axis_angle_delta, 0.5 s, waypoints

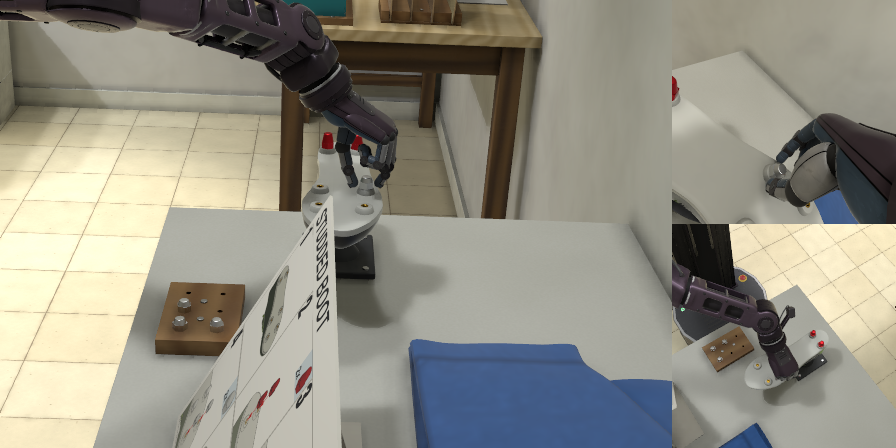R 641 -88 968, 0 -1 -100, 100 0 0, 10, tips 12 24 104, 15 55 105, 6 37 60, -8 33 54, -18 33 48. Base. Camera 583 -1344 1499, 2 90 -43, 100 0 4

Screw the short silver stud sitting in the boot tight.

position: 0.0 0.0 0.0; gripper: 0.0; thumb: -0.2 1.7 -0.2; index: 0.4 -1.7 -0.4; middle: 0.0 0.0 -0.1; ring: 0.0 0.0 0.0; little: 0.0 0.0 0.0
base: 0.0 0.0 0.0
